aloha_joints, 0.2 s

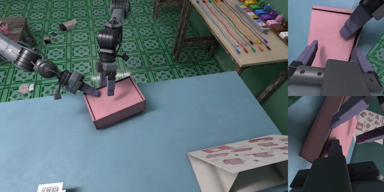R joints 46 42 -87 90 -5 -1 -36, 532 -48 92, 46 74 -50, 26 42 87, 0. L joints 11 -6 -22 93 -10 -78 -55, 539 2 115, 39 -23 -89, -92 -10 -38, 94. Torso joints 498. Base. Camera 1069 -79 748, -54 27 -79, 38 92 6
[0.194, -0.106, -0.384, 1.616, -0.172, -1.364, -0.953, 1.00, 0.810, 0.728, -1.527, 1.567, -0.091, -0.010, -0.625, 0.00, 0.498, 0.000, 0.000, 0.000]

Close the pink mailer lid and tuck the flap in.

[0.195, -0.126, -0.354, 1.633, -0.190, -1.411, -0.966, 1.00, 0.811, 0.723, -1.536, 1.550, -0.107, -0.024, -0.628, 0.01, 0.498, 0.000, 0.000, 0.000]
